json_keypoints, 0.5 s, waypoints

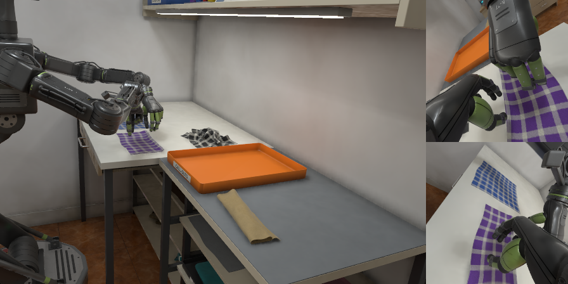R 449 -16 864, 1 0 -100, 28 96 0, 34, tips 15 22 124, 23 72 126, 6 71 126, -10 41 66, -21 39 59. L 551 33 862, 0 -1 -100, -27 96 -1, 34, tips 15 -22 125, 24 -72 125, 6 -72 125, -10 -40 66, -22 -39 60. Base. Camera 107 -1506 1318, 42 85 -30, 90 -42 7
{"right": {"points": [447.7, -16.2, 983.7, 441.6, -42.5, 863.6, 456.7, 9.7, 863.7], "thumb": [14.7, 22.2, 124.1], "index": [23.4, 71.8, 125.5], "middle": [6.3, 71.5, 125.6], "ring": [-10.2, 40.6, 66.1], "little": [-21.4, 38.9, 59.2]}, "left": {"points": [550.4, 34.9, 982.0, 543.3, 59.6, 861.7, 557.9, 7.1, 862.4], "thumb": [14.9, -22.1, 124.5], "index": [24.1, -71.6, 125.4], "middle": [6.3, -71.6, 125.4], "ring": [-9.9, -40.4, 65.8], "little": [-21.6, -39.2, 59.7]}, "base": [0.0, 0.0, 0.000]}

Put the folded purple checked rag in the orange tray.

{"right": {"points": [435.6, 25.7, 970.7, 436.0, -1.6, 850.7, 436.8, 52.8, 850.7], "thumb": [14.8, 22.0, 124.4], "index": [24.0, 72.1, 125.3], "middle": [6.0, 72.1, 125.0], "ring": [-10.3, 40.7, 66.3], "little": [-21.1, 38.9, 59.1]}, "left": {"points": [544.3, 2.7, 970.7, 544.3, 28.0, 850.3, 544.0, -26.5, 851.1], "thumb": [14.9, -22.3, 124.6], "index": [24.2, -72.1, 125.7], "middle": [6.2, -72.4, 125.2], "ring": [-9.9, -40.5, 65.5], "little": [-21.1, -39.3, 59.1]}, "base": [-0.1, 0.0, 0.000]}
